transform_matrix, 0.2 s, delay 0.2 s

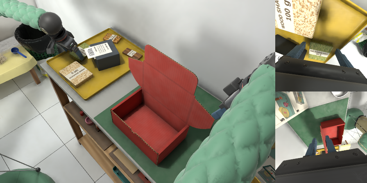R 767 -593 252, -1 34 -94, -100 -4 0, 30. L 686 131 40, 30 6 -95, -21 98 0, 100. Base. Camera 374 -704 750, 42 48 -77, 75 -66 -1
right matrix: 0.035 -0.999 -0.015 0.767 -0.940 -0.038 0.340 -0.593 -0.340 0.002 -0.940 0.252; gripper: 0.030
left matrix: -0.932 -0.206 0.300 0.686 -0.196 0.979 0.062 0.131 -0.306 -0.001 -0.952 0.040; gripper: 0.100
base: 0.000 0.000 0.000

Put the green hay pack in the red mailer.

left matrix: -0.932 -0.206 0.299 0.691 -0.197 0.979 0.062 0.132 -0.306 -0.001 -0.952 0.022
